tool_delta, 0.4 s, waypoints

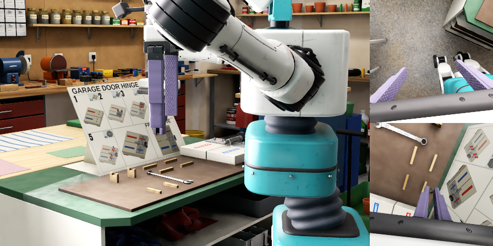R -83 316 1725, -1 100 0, -89 -1 46, 12. L -38 154 1000, 0 100 0, 16 0 99, 128. Base. Camera 437, 0 17 99, 100 0 0

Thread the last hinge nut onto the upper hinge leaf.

R399473500500500458488 L500500500500500500500 B500500500
